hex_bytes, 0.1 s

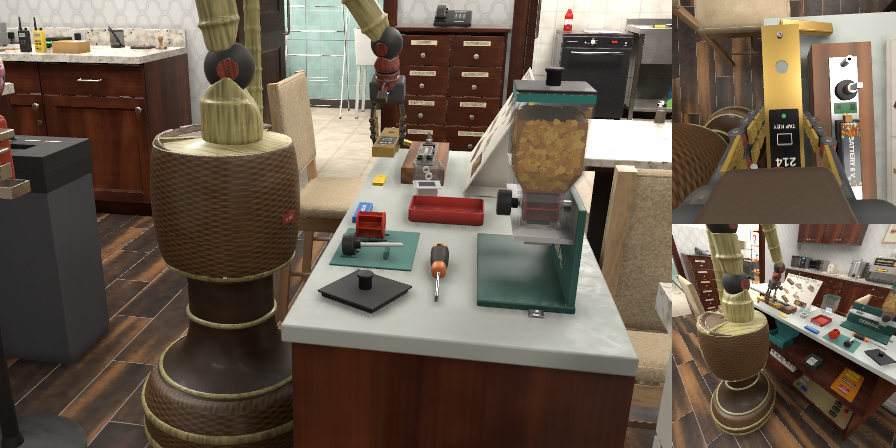R 148 397 1884, 6 94 33, 98 0 -19, 57. Base. Camera 1241, 0 33 94, 100 0 0

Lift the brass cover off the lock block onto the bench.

7C97FB894800800800A38800800800
